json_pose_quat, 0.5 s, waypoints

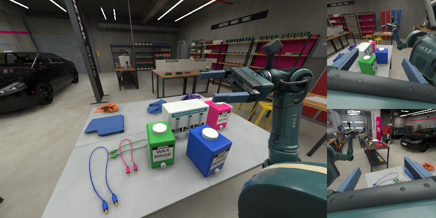R 322 -287 524, 45 89 -7, 88 -42 23, 110. L 321 235 542, 10 -99 -7, -96 -8 -28, 110. Base. Head -26 28. Camera 111 -40 608, 79 -39 -47, -44 -90 0
{"right": {"position": [0.322, -0.287, 0.524], "rotation": [0.287, -0.574, -0.454, -0.619], "gripper": 0.110}, "left": {"position": [0.321, 0.235, 0.542], "rotation": [0.380, 0.468, -0.562, 0.566], "gripper": 0.110}, "base": [0.000, 0.000, 0.000], "head": [-0.454, 0.490]}

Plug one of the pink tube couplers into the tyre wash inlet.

{"base": [0.110, 0.000, -0.019]}
